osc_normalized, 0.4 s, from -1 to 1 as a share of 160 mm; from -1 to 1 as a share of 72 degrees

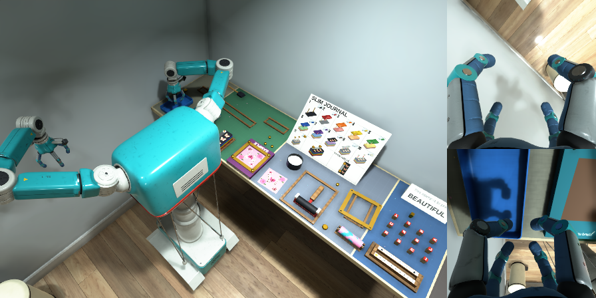R 408 -353 104, 0 -1 -100, -75 66 -1, 37, tips 0 -25 123, 25 0 123, 0 25 123, -25 0 123. L 404 346 208, -1 0 -100, -100 0 1, 93, tips 0 53 123, 53 0 124, 0 -53 123, -54 0 123. Base. Camera -669 381 1194, 43 -46 -77, -73 -68 -1

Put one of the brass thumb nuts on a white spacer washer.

[0.230, -0.422, 0.002, 0.000, 0.000, 0.000, 0.41, 0.000, 0.000, 0.000, 0.000, 0.000, 0.000, 0.000, 0.000, 0.000, 0.000, 0.000, 0.000, 0.000, 0.000, 0.000, 0.000, 0.000, 0.000, -0.47, 0.000, 0.000, 0.000, 0.000, 0.000, 0.000, 0.000, 0.000, 0.000, 0.000, 0.000, 0.000, 0.000, 0.000, 0.000]
